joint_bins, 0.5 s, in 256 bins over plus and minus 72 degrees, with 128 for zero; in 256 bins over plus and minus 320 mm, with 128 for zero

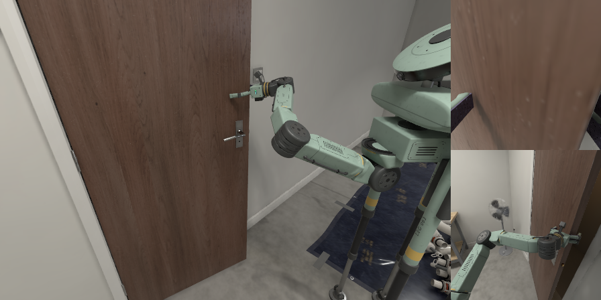R joints -13 112 67 108 139 82 -76, 732 -396 1210, 91 -38 -18, -39 -92 0, 120. Torso joints 588. Camera 721 714 1455, 6 -89 -45, -100 -5 -3

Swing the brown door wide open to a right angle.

118 126 120 141 124 131 128 255 128
